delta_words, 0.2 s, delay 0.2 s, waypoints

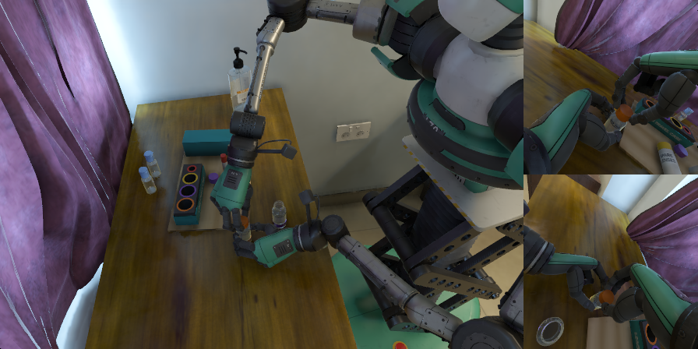R -87 663 501, 0 100 1, -42 1 -91, 20, tips 14 28 124, 24 63 125, 6 62 124, -10 43 56, -22 42 51. L -84 709 495, -64 43 63, 70 0 71, 26, tips 15 -23 124, 23 -64 125, 7 -64 125, -10 -43 55, -22 -42 51. Base. Camera 1508, -4 72 70, 100 6 0

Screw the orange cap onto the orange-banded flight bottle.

R left 1 down 3 away 1 cw 37 tipleft 1 close 14t504525491i498488495m499490496r501500500l501499501 L right 0 tipaway 0 close 15t502470490i498518493m499513494r500500500l500500500 B500500500
